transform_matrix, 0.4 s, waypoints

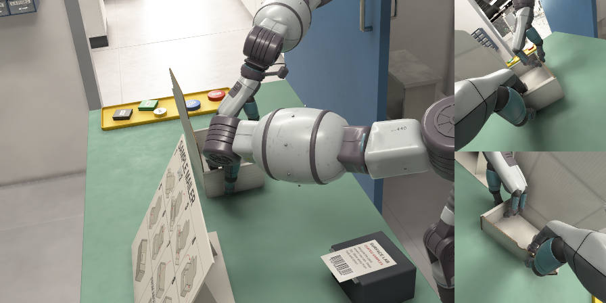R 591 -266 909, -16 -1 -99, 99 1 -16, 0, tips 23 51 151, 31 70 153, 6 68 153. L 699 -119 887, -2 -13 -99, 6 99 -14, 4, tips 21 -47 152, 30 -70 153, 6 -72 153. Base. Camera 1037 1036 1675, -25 -83 -50, -94 34 -9
right matrix: -0.015 0.986 -0.165 0.591 1.000 0.014 -0.007 -0.266 -0.004 -0.165 -0.986 0.909; gripper: 0.000; thumb: 0.023 0.051 0.151; index: 0.031 0.070 0.153; middle: 0.006 0.068 0.153
left matrix: -0.998 0.060 -0.021 0.699 0.062 0.989 -0.135 -0.119 0.013 -0.136 -0.991 0.887; gripper: 0.004; thumb: 0.021 -0.047 0.152; index: 0.030 -0.070 0.153; middle: 0.006 -0.072 0.153
base: 0.000 0.000 0.000

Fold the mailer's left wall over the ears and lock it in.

right matrix: -0.020 0.986 -0.168 0.591 1.000 0.020 -0.004 -0.265 0.000 -0.168 -0.986 0.908; thumb: 0.024 0.079 0.138; index: 0.029 0.048 0.144; middle: 0.007 0.064 0.151
left matrix: -0.998 0.061 -0.017 0.699 0.063 0.983 -0.172 -0.120 0.006 -0.173 -0.985 0.889; gripper: 0.000; thumb: 0.026 -0.076 0.139; index: 0.029 -0.053 0.146; middle: 0.006 -0.062 0.149
